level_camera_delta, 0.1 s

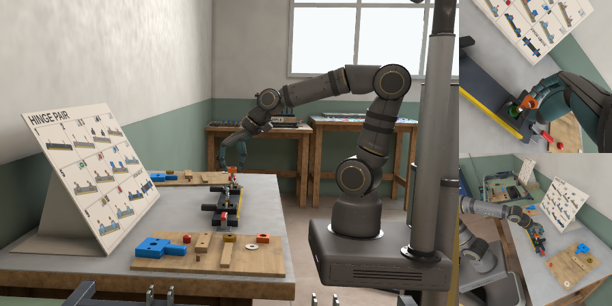R 11 239 1171, 0 100 0, -100 0 8, 21, tips 13 21 104, 20 55 105, 6 55 105. Base. Camera 327, 0 17 99, 100 -2 0

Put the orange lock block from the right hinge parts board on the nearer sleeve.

R500507500500500500485t502515496i499492498m500493497 B500500500
